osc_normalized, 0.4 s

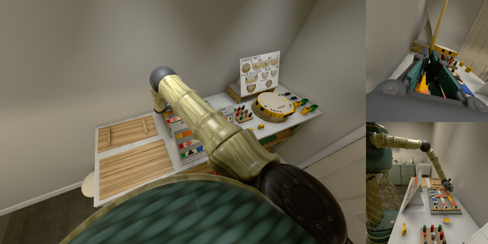R 836 -435 128, -10 -99 8, -100 10 1, 7. Base. Head -27 50. Camera 119 -35 819, 58 -29 -76, -45 -89 0

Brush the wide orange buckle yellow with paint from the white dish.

[-0.164, 0.024, -0.001, 0.000, 0.000, 0.000, 1.00, 0.000, 0.000, 0.000, 0.000, 0.000]
